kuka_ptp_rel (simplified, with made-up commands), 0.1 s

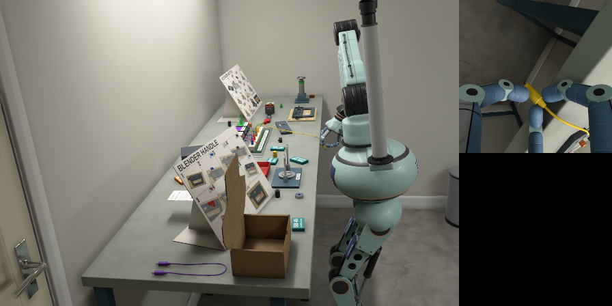R joints 86 47 123 77 38 -159, 133 -388 832, 52 3 -86, 86 -2 52, 19, tips 0 -17 133, 15 9 132, -15 9 132. Torso joints 306. Base. Camera 72 1833 1629, 22 -91 -34, -97 -21 -9

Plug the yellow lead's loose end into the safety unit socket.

GRIP(12.1)
SET_thumb({thumb_x 0.0, thumb_y 2.0, thumb_z -1.0})
SET_index({index_x -2.0, index_y -2.0, index_z -1.0})
SET_middle({middle_x 3.0, middle_y -2.0, middle_z -1.0})
